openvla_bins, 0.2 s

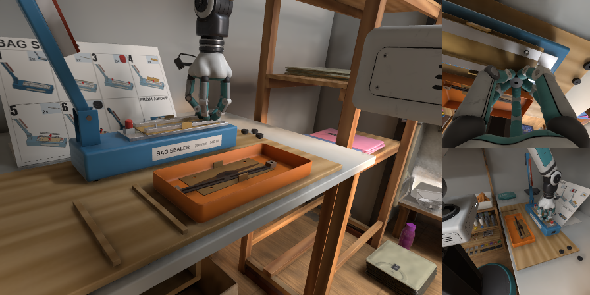R -33 -86 695, -6 94 33, 99 3 11, 19, tips 0 -17 146, 16 -6 146, 10 14 145, -10 15 146, -17 -5 146. Base. Camera 264, 6 -94 -33

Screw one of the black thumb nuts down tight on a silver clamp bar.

128 128 128 125 205 155 9 128 121 132 137 123 134 133 135 133 124 139 134 119 125 134 128 128 128
